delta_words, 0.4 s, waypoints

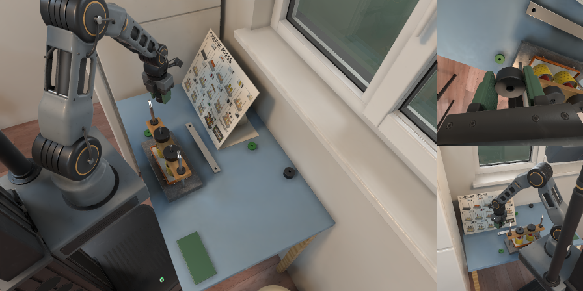R -188 763 773, 0 100 1, 86 1 -51, 41. Base. Camera 965, 2 81 59, 100 -3 0

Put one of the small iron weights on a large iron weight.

R right 39 up 32 near 79 tipnear 1 close 10 B500500499
